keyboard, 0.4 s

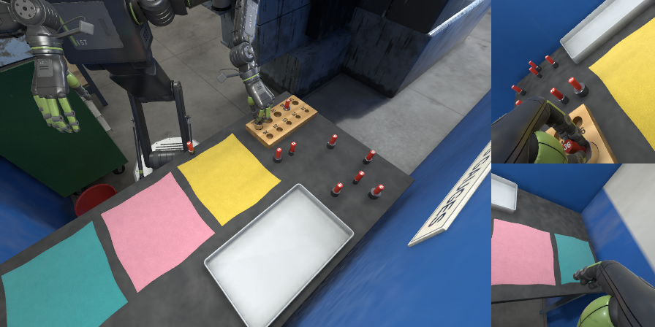R -444 431 463, 0 100 0, 7 0 -100, 96, tips 15 -12 123, 21 106 124, 4 106 125, -13 107 122, -28 104 102. L 39 629 628, 1 100 -2, -64 2 77, 7, tips 15 -32 124, 23 -50 125, 6 -57 126, -10 -43 56, -22 -41 51. Base. Camera 705, -1 83 56, 100 1 0

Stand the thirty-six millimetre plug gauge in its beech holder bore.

L> f3 s1 x7
